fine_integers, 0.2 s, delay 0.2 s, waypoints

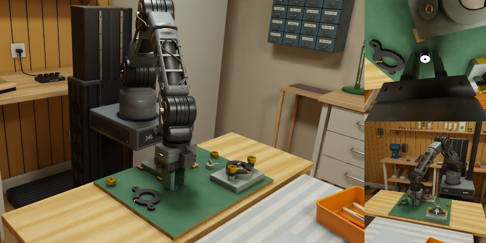R 497 -250 31, 0 0 -100, 7 100 0, 32. Base. Camera 1051 -854 482, -63 70 -33, 73 68 6
49737,-25009,3147,-1051,-31391,7,3164,0,0,0

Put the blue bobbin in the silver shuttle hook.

49743,-25051,3166,-1051,-31391,6,1764,3,0,3
